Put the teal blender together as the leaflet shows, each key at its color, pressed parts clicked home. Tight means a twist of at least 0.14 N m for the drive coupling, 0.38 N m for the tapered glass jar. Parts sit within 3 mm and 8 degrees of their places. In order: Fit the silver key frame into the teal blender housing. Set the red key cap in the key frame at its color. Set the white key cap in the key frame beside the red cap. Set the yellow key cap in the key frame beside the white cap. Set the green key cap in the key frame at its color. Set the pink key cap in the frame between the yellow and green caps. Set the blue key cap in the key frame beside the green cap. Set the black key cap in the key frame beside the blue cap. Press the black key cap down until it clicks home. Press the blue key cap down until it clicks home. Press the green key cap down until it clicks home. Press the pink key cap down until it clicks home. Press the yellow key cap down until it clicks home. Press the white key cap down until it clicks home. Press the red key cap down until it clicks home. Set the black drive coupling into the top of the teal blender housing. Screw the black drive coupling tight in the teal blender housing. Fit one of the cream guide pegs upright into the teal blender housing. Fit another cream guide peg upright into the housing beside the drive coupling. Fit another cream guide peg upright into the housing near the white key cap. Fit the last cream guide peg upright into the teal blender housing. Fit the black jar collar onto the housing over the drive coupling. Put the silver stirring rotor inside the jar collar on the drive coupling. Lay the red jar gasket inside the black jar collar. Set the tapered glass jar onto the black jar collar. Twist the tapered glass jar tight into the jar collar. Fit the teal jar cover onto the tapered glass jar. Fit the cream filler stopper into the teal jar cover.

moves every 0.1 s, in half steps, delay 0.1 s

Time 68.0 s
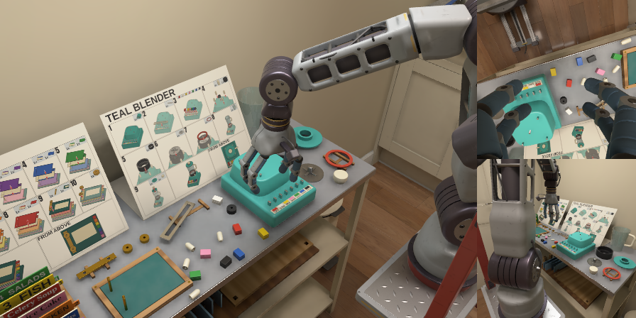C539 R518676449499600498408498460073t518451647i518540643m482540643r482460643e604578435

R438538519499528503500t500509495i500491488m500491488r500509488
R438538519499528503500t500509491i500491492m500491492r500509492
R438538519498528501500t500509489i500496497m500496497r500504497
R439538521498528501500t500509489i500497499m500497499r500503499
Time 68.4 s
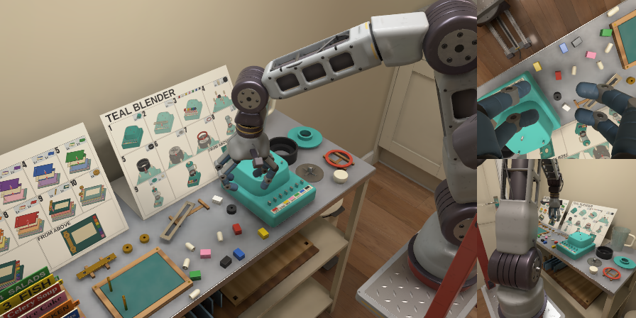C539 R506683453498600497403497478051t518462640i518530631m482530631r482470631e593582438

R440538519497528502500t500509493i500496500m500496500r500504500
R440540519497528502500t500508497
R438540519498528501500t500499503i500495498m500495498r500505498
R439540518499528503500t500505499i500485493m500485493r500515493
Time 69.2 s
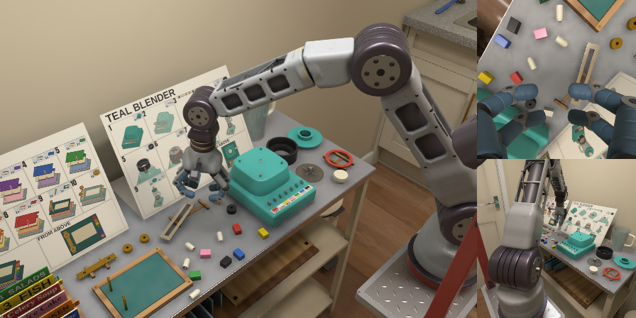C539 R478702462496600495402497520034t518473631i518523630m482523630r482477630e564600445

R444546517498520501500
R448546517498518501500
R459542514499514503500
R470538509499508503500
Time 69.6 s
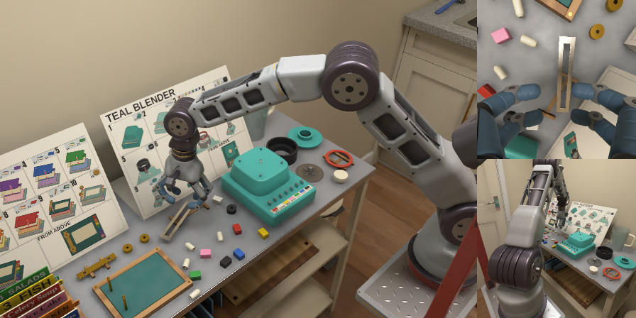C539 R468710465495600495405497532034t518475630i518525630m482525630r482475630e555608448

R482526505498506501500
R491518504
hold
hold
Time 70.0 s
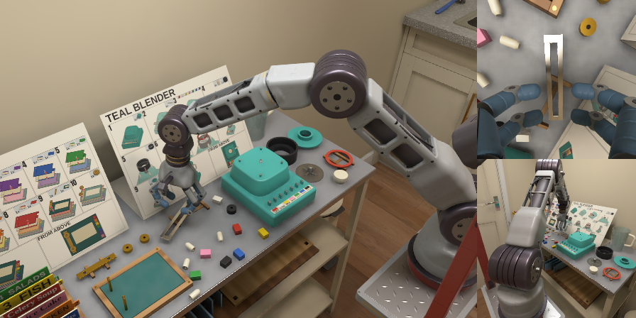C539 R464716466495600494407497536034t518475631i518525630m482525630r482475630e551613449

hold
hold
R501508497
R499520496
R500536493500502500500
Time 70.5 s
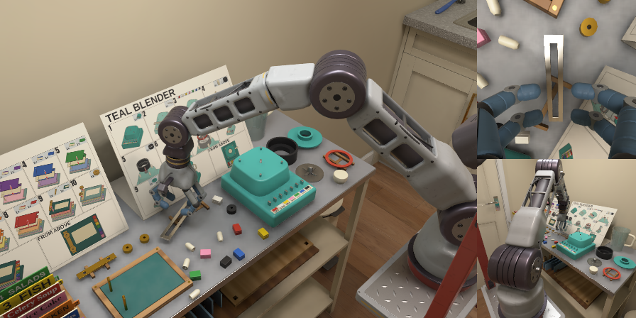C539 R464718465494600494407497536034t518475631i518525630m482525630r482475630e550614449

R499544491
R500544493
R501536497
R500524500501500502500
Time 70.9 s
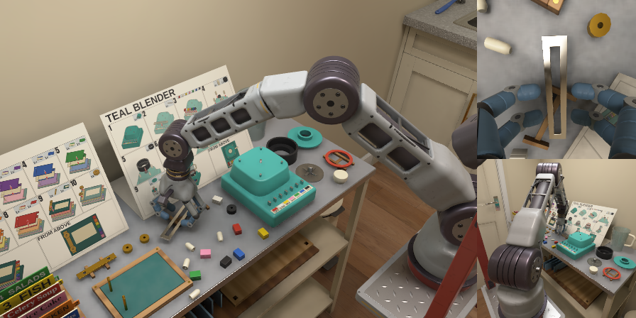C539 R464726464494600494407497537034t518475631i518525630m482525630r482475630e548617449

R500516500
hold
hold
hold
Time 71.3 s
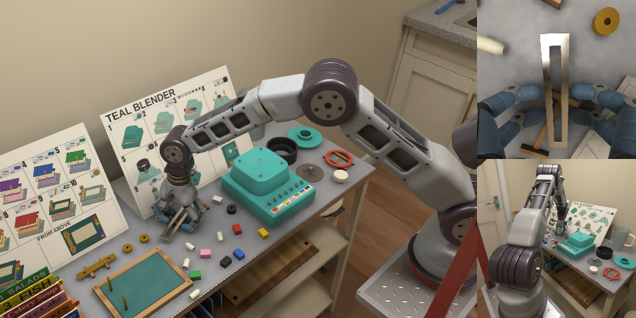C539 R464728464494600495407496537034t518475631i518525630m482525630r482475630e547618449

hold
Rt500503500i500499500m500499500r500501500
Rt500506500i500495500m500495500r500505500
hold
Ri500495500m500495500r500505500
Rt500497500i500499500m500499500r500501500
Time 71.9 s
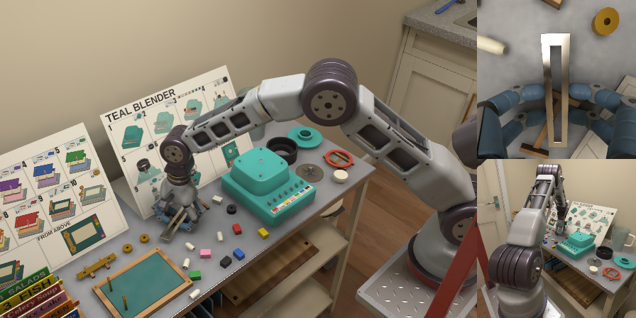C539 R464728464494600495407496537026t518480631i518522630m482521630r482479630e547618449

Rt500500498i500496498m500496498r500504498
Rt500504497i500491496m500492496r500508496
Rt500507496i500488494m500488494r500512494
Rt500505498i500491496m500491496r500510496
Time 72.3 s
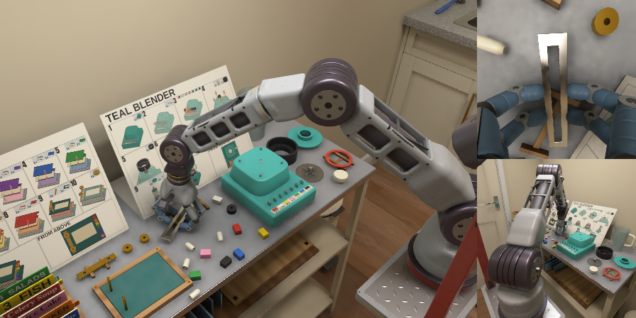C539 R464728464494600495407496537023t518480629i518519629m482519629r482481629e547618449

Rt500504499i500493497m500492497r500509497
Ri500492496m500491496r500509496
Rt500505498i500491496m500490496r500510495
hold
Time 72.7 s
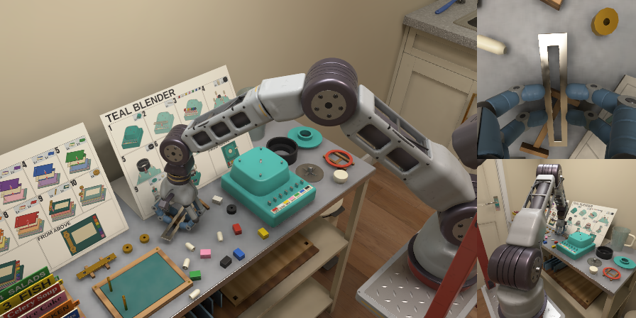C539 R464728464494600495407496537022t518480629i518518629m482519629r482481630e547618449

hold
R500494500
R501484502502504499500
R506472505502518496500
R511468512503532493500
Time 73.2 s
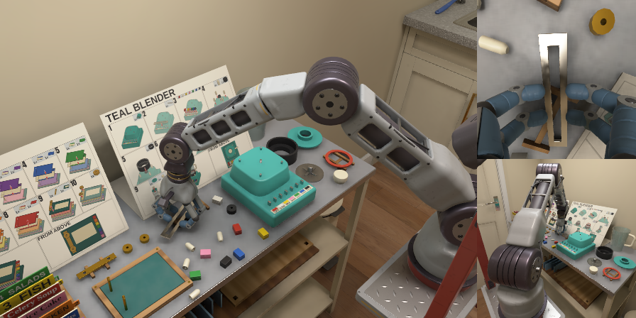C539 R464726464494600496408497539022t518480629i518518629m482519629r482481630e547617449

R515478519504538492500
R515494519506536491500
R512506511504526495500
R506508505503514498500
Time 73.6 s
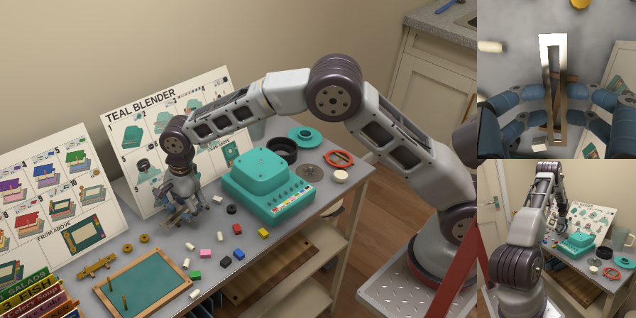C539 R467722468499600499421500561022t518480629i518518629m482519629r482481630e549616449

hold
hold
hold
hold
R499504498499500498500
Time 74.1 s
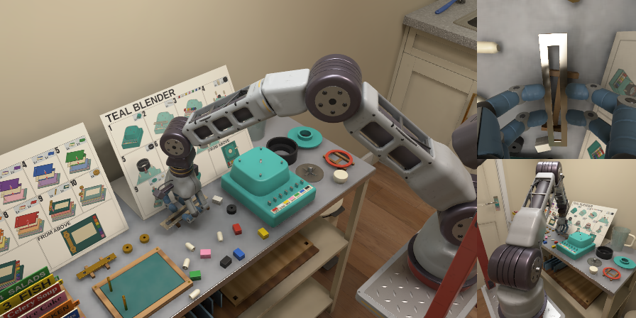C539 R468723468500600500423500564022t518480629i518518629m482519629r482481630e549616449

R499508498495500493500
R500510500495500493500
R498512501
R500510500
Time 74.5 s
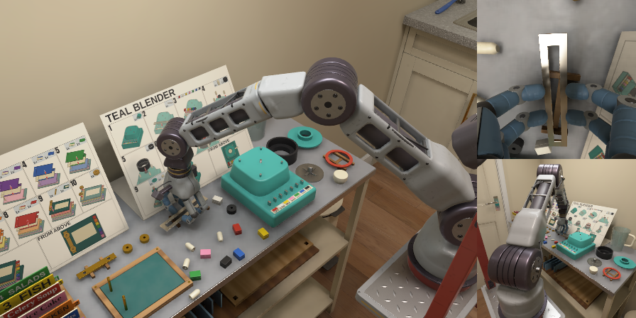C539 R468725468503600498423503564022t518480629i518518629m482519629r482481630e547618450

R500510500
R500508500
R500508500
R500506500
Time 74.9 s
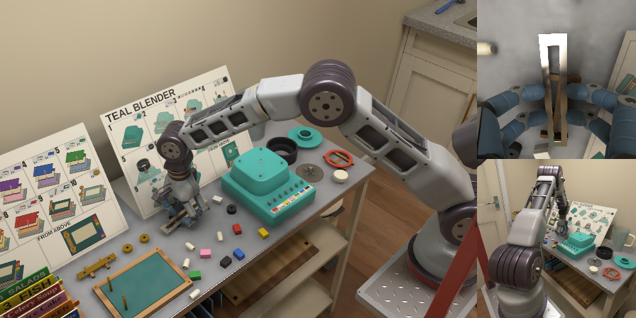C539 R468727468503600498423504564022t518480629i518518629m482519629r482481630e546619450

R500506500
R500506500
R500504500
R500500500
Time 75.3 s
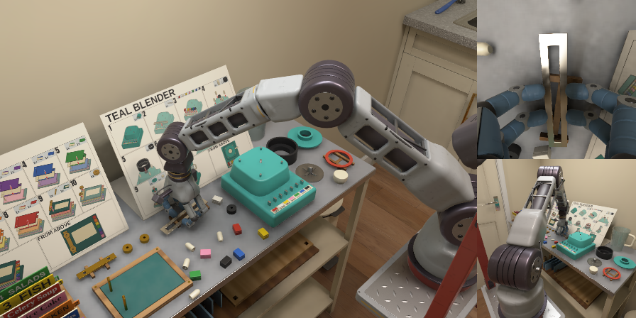C539 R468728468503600498423503564022t518480629i518518629m482519629r482481630e546620450

Rr500511494
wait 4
Rt500504499i500494498m500493498r500508496
Rt500501499i500498499m500498499r500503499
Rt500499500i500501500m500501500r500499500
hold
Rt500499500i500501500r500499500
Rt500498500i500501500m500502500r500498500
Rt500496500i500504500m500504500r500496500
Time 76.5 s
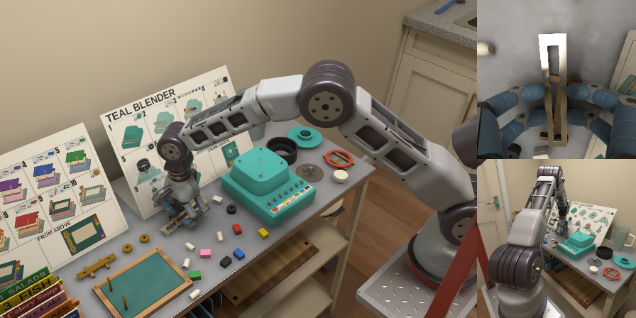C539 R468728468503600498423504564024t518479629i518519630m482520629r482480630e546620450

Rt500494500i500508500m500507500r500493500
Rt500495501i500509501m500506501
Ri500509501
Ri500507502m500502501r500498501
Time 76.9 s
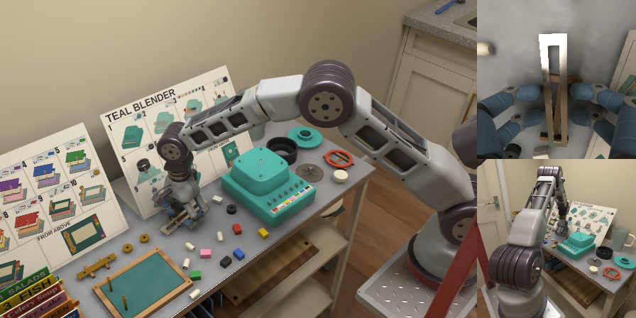C539 R468728468503600498423503564035t518473630i518525629m482526629r482474630e546620450

Ri500506502
R498498501
R498490501m500501500
R500480500i500503502
